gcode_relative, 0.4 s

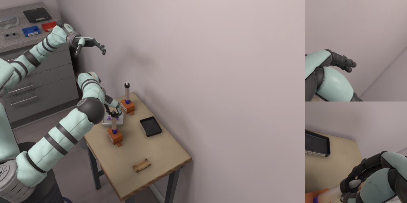R 515 11 1001, 0 -1 -100, 62 -78 0, 22, tips 13 22 104, 20 58 105, 5 55 105. L 470 76 1316, -31 -95 -4, -95 31 -3, 81, tips 13 10 103, 18 -89 104, 3 -89 105. Base. Camera 173 -765 1905, 42 58 -70, 84 -55 5

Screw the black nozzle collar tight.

T1 G91 G1 X-0.2 Y-1.0 Z-1.0 A0.5 B0.3 C40.6 S27.7
T1 M100 (thumb) 0.3 -3.1 0.2
T1 M100 (index) 0.0 5.5 0.1
T1 M100 (middle) -0.1 4.3 0.1
T2 G91 G1 X0.0 Y-0.5 Z0.0
